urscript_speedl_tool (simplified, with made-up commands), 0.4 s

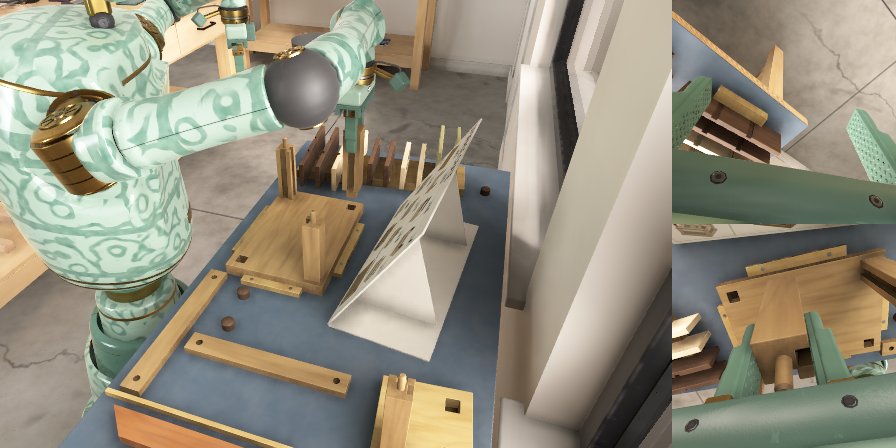R 36 428 836, 0 100 -1, -29 -1 -96, 34. L -239 423 1204, 0 100 0, -19 0 98, 110. Base. Camera 682, 0 60 80, 100 0 0

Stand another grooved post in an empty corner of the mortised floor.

right: speedl(in_tool([-0.054, -0.191, 0.075, -0.01, 0.02, 0.03]), a=5)
right: rq_move(252)
left: speedl(in_tool([0.000, 0.000, 0.000, 0.00, 0.00, 0.00]), a=5)
left: rq_move(0)
set_base([0.000, 0.000, 0.000])
